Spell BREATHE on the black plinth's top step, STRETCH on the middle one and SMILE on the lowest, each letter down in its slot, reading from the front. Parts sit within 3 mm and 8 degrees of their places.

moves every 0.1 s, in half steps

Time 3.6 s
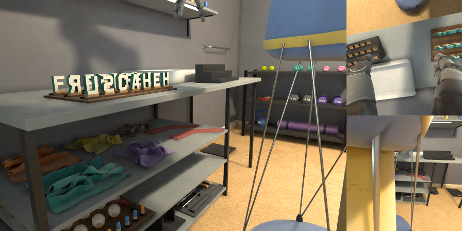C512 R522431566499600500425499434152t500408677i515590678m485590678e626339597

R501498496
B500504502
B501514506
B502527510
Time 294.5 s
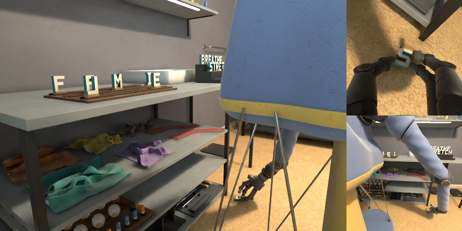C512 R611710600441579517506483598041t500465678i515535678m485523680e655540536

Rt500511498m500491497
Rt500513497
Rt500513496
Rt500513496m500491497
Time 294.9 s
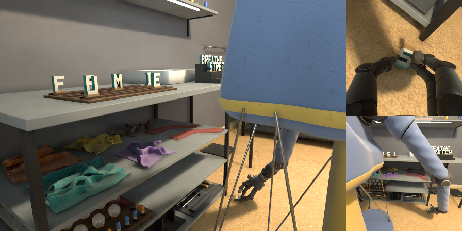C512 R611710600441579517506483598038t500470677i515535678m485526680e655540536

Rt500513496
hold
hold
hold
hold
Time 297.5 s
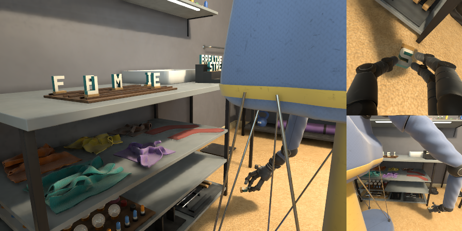C512 R619689594441579517506483598036t500473676i515535678m485528680e669515543

R500444500e502456500
R500448500e500460498
R500454500e497468495
R500460498e493472495
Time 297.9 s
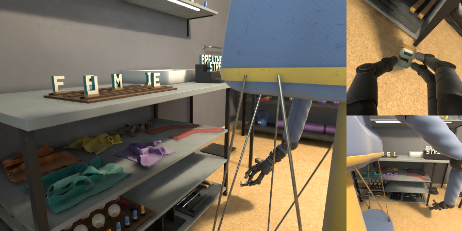C512 R619679594441579517506483598036t500473676i515535678m485528680e670504544

R500458500e495470495
R500458500e495472495
R500458498e495470495
R500458500e495472495
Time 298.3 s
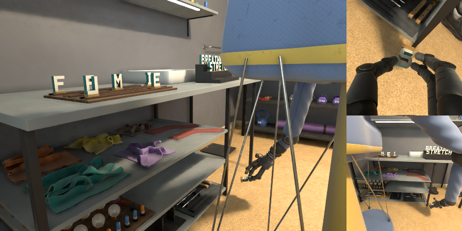C512 R619671594441579517506483598036t500473676i515535678m485528680e670496544

R500458500e495472495
R500460498e495472495
R498458498e495472495
R500458500e495470495
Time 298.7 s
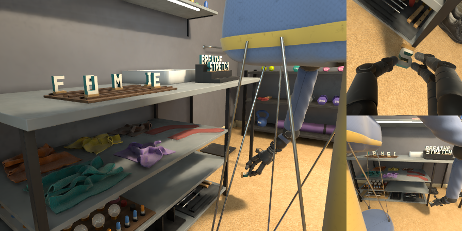C512 R619662594441579517506483598036t500473676i515535678m485528680e670487544

R500458500e495472495
R500462498e493474493
R500460498e493474493
R498454498e497468495
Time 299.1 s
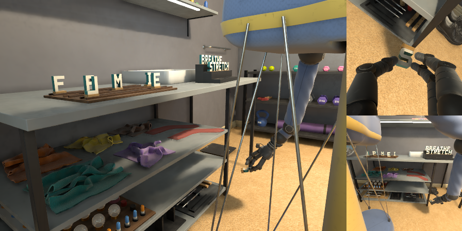C512 R619654594441579517506483598036t500473676i515535678m485528680e670480544

R500452500e496466497
R500460500e493472495
R498462500e493474495
R500462498e495474493
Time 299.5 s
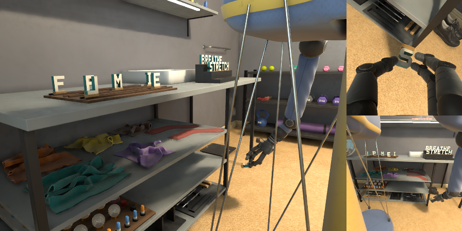C512 R618646594441579517506483598036t500473676i515535678m485528680e670471544

R502458500e495472495
R500458498e495470495
R498458500e495470495
R500458498e495470495
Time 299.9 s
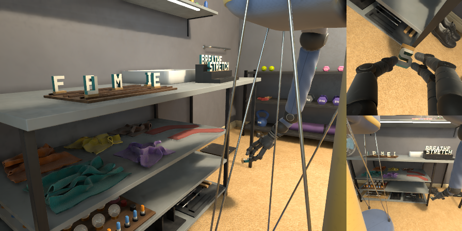C512 R619638594441579517506483598036t500473676i515535678m485528680e670463544

R500458498e495470495
R500458498e495472495
R500460498e495472495
R500462500e493476493
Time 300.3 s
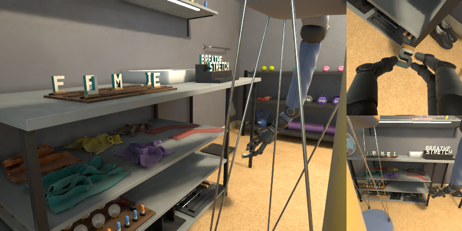C512 R619630594441579517506483598036t500473676i515535678m485528680e670455544

R498460500e493474493
R498456498e495470495
R500454498e497468495
R500456498e495470495
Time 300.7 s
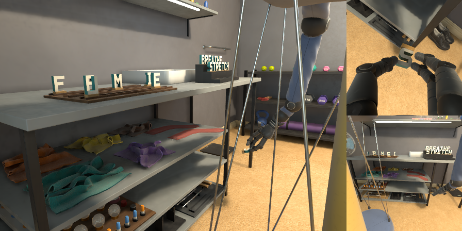C512 R619621594441579517506483598036t500473676i515535678m485528680e670446544

R500458498e493472495
R500458500e493472495
R500456500e495470495
R500458498e495470495
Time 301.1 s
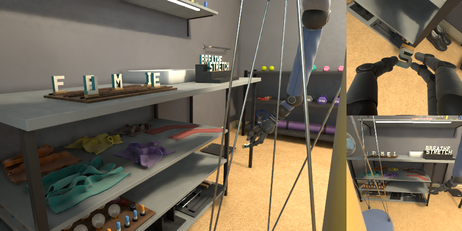C512 R619613594441579517506483598036t500473676i515535678m485528680e670438544

R500460498e495472495
R498460498e495474495
R500460498e495474493
R500462498e493476493
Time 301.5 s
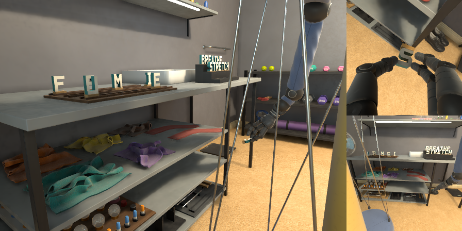C512 R619605594441579517506483598036t500473676i515535678m485528680e670430544

R500466498e489480492
R498472500e486486489
R500478500e490494490
R500486498e491500492
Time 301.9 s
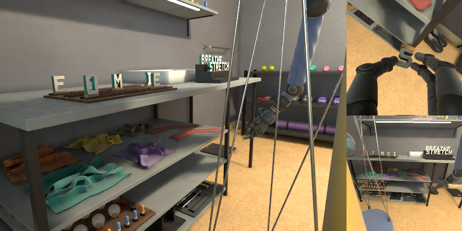C512 R619599594441579517506483598036t500473676i515535678m485528680e669425543

Re495504495
R498494498
hold
hold
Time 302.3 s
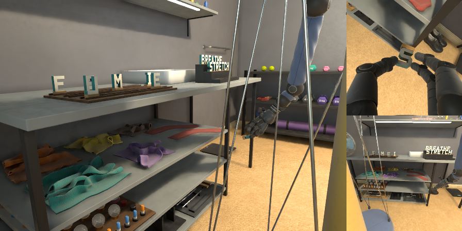C512 R619599594441579517506483598036t500473676i515535678m485528680e669424543

hold
R503480496
R503462496500498498500
R507438497499486494500
